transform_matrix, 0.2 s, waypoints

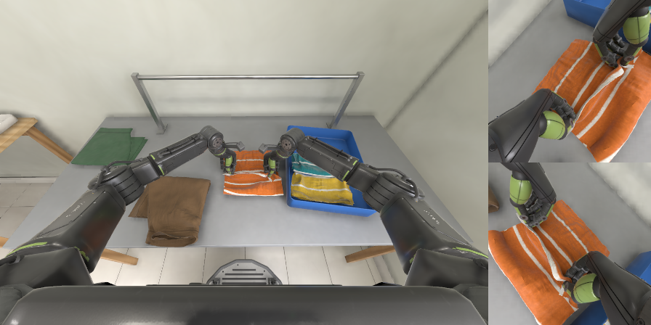R 507 -112 41, -42 1 -91, 85 35 -39, 0, tips 17 45 122, 21 57 126, 4 54 124, -13 50 122, -27 52 110. L 519 63 40, -42 1 -91, -85 36 40, 0, tips 15 -49 120, 22 -56 124, 5 -53 124, -13 -51 122, -28 -53 109. Base. Head 0 52. Camera 100 0 653, 61 0 -79, 0 -100 0
right matrix: -0.317 0.849 -0.422 0.507 0.936 0.353 0.007 -0.112 0.155 -0.393 -0.906 0.041; gripper: 0.000; thumb: 0.017 0.045 0.122; index: 0.021 0.057 0.126; middle: 0.004 0.054 0.124; ring: -0.013 0.050 0.122; little: -0.027 0.052 0.110
left matrix: -0.326 -0.847 -0.420 0.519 -0.934 0.356 0.007 0.063 0.143 0.395 -0.907 0.040; gripper: 0.000; thumb: 0.015 -0.049 0.120; index: 0.022 -0.056 0.124; middle: 0.005 -0.053 0.124; ring: -0.013 -0.051 0.122; little: -0.028 -0.053 0.109
base: 0.000 0.000 0.000
head: 0.000 0.908

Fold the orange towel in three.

right matrix: -0.314 0.842 -0.438 0.511 0.936 0.353 0.007 -0.112 0.161 -0.408 -0.899 0.029; gripper: 0.001; thumb: 0.018 0.062 0.114; index: 0.020 0.043 0.120; middle: 0.004 0.051 0.122; ring: -0.013 0.051 0.122; little: -0.027 0.053 0.110
left matrix: -0.323 -0.840 -0.436 0.523 -0.935 0.355 0.008 0.063 0.148 0.410 -0.900 0.027; thumb: 0.017 -0.058 0.115; index: 0.021 -0.046 0.120; middle: 0.004 -0.051 0.123
